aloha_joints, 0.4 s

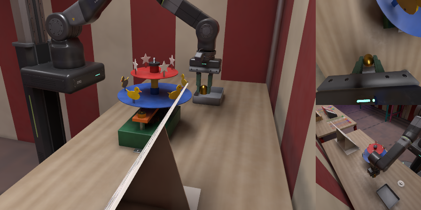R joints -8 63 59 0 58 -87, 702 28 100, -1 0 -100, -100 -8 1, 29. Torso joints 497. Base. Camera 959 -911 426, -40 83 -38, 90 43 -1
[-0.143, 1.096, 1.033, 0.005, 1.015, -1.512, 0.26, 0.497, 0.000, 0.000, 0.000]

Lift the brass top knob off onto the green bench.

[-0.188, 1.221, 0.998, -0.002, 0.923, -1.533, 0.00, 0.498, 0.000, 0.000, 0.000]
